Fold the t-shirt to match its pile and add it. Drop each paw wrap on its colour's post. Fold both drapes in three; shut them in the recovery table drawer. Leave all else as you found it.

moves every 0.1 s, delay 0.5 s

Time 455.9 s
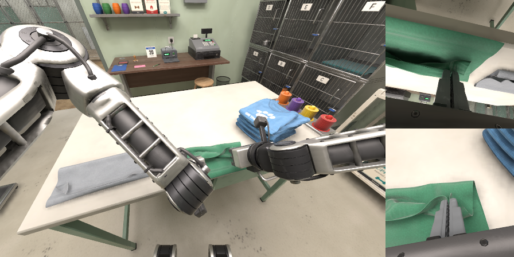C543 R539594320483573566597500525003e615527279 L492594308483573566403500475002e448517305 E500543

R501496495497500499500 L502496490502500501500
R502495494496500499500 L503495487503500501500
R502496494496500499500 L503495489
L502497493501499500500
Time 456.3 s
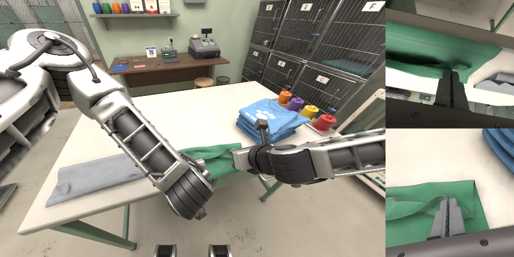C543 R539595320483573567597500525003e616528278 L492595308483573567403500475002e449518305 E500543

R501500499
hold
hold
R504501495495500499518 L499502494497500499518
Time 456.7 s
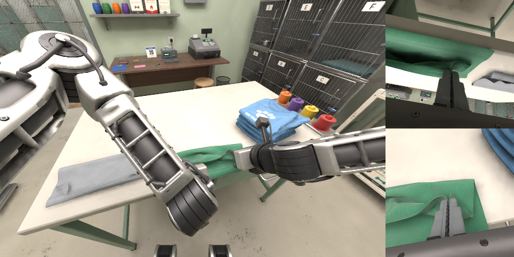C543 R540593318483576563597500525003e616526278 L493593304482570569403500475002e453519305 E500543

R509502489490500497500 L498503487493500498500
R509502487489500497500 L498502485491500498500
R508502486488500497500 L499501485491500498500
R507501486488500497500e500488497 L501501486491500498500e493499500
R506499485489500497500 L503500486491500498500
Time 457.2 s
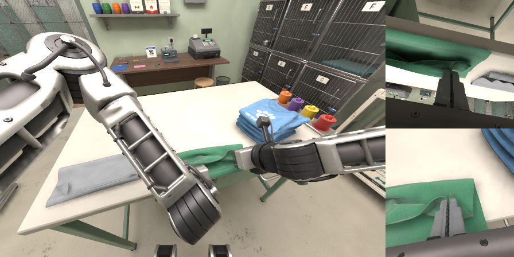C543 R540593317484576562597500525003e616526277 L493593302482570569403500474002e455519305 E500543

R505498485489500497500 L503499486491500497500
R504497485488500497500 L503498486491500497500
R503497485488500496500 L504496487491500497500
R503496486489500497500 L504496488492500498500
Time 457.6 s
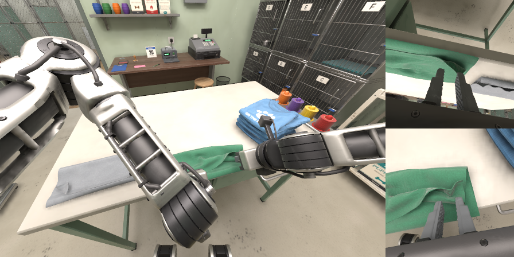C543 R543594312487586549597500525021e618523274 L492593296484578560403500474020e451521306 E500543

R502497491493500498500 L502498492495500499500
hold
hold
L500500500
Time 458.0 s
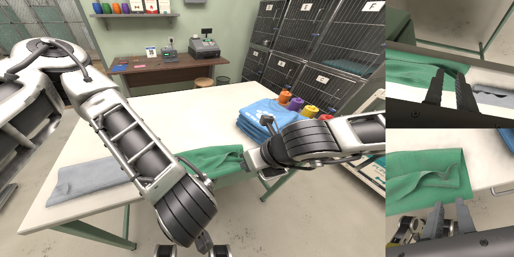C543 R546593305491594534597500525021e618518273 L493593290487586549403500475020e448521306 E500543

hold
B497500492
B493500478
B487500462
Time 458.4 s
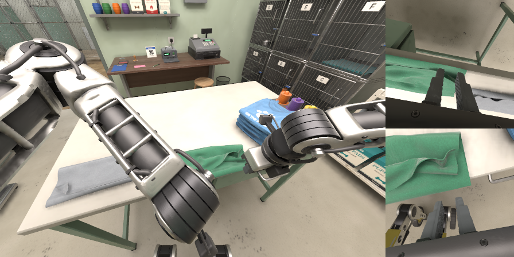C543 R546592301494597523597500525021e617516274 L494592287489590542403500475020e446521306 E500543

R501500499 L501500500 B483501449
L501500500 B479501439
B477502433
B476502430
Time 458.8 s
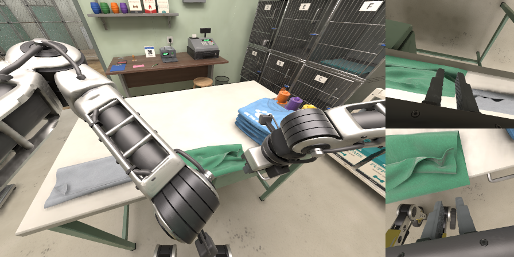C543 R547592301494597523597500525021e617516275 L494592287489590542403500475020e445521306 E500543

B476502430
R500500500 L500500500 B478501434
B481501442
B485501453
